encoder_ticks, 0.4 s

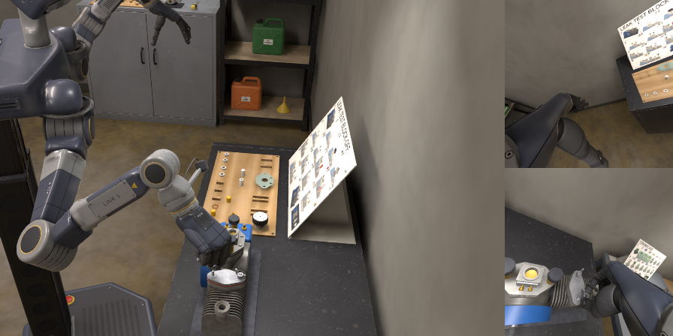R joints 101 66 -56 101 48 -93 28, 339 -587 169, 0 0 -100, 66 -75 0, 1, tips 15 35 124, 16 58 125, 7 45 63, -10 42 56, -22 42 51. L joints 71 101 -43 103 91 -103 35, 422 298 359, 0 0 -100, -100 0 0, 96, tips 15 12 123, 21 -106 124, 4 -106 125, -13 -107 122, -28 -104 102. Torso joints 620. Base. Camera 155 -1294 887, 29 79 -55, 95 -32 4
3197,2794,1405,3202,2594,990,2368,1,15,35,124,16,58,125,7,45,63,-10,42,56,-22,42,51,2856,3199,1564,3219,3080,876,2441,96,15,12,123,21,-106,124,4,-106,125,-13,-107,122,-28,-104,102,620,0,0,2048

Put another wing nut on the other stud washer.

3197,2794,1405,3206,2594,987,2371,0,16,44,122,17,50,123,7,45,62,-11,42,57,-22,42,51,2856,3199,1564,3219,3080,876,2441,96,15,12,123,21,-106,124,4,-106,125,-13,-107,122,-28,-104,102,620,0,0,2048
